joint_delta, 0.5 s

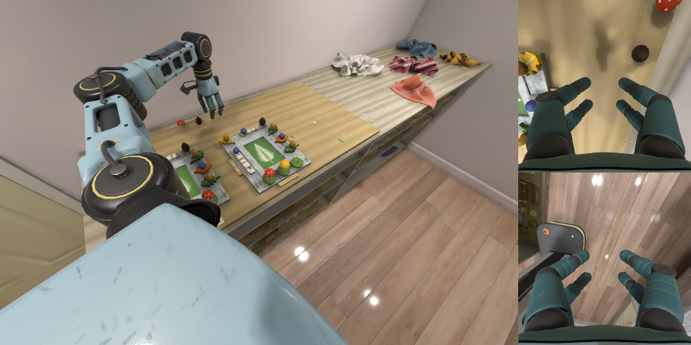R joints 101 105 -89 132 -84 100 -74, 308 -397 970, 0 0 -100, 19 -98 0, 40, tips 18 -28 131, 19 28 131, -19 28 131, -19 -28 131. L joints 88 86 -85 68 89 -93 -113, 396 628 932, 0 -1 -100, 9 100 -1, 36, tips 19 26 131, 19 -26 131, -19 -26 131, -19 26 131. Torso joints 652. Base. Head 46 53. Camera 103 54 1344, 41 43 -80, 72 -69 0

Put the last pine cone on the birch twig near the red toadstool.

R500500500500500500500501t500500500i500500500m500500500r500500500 L477471507329495520358501i500500500m500500500r500500500 B500500500 E500500
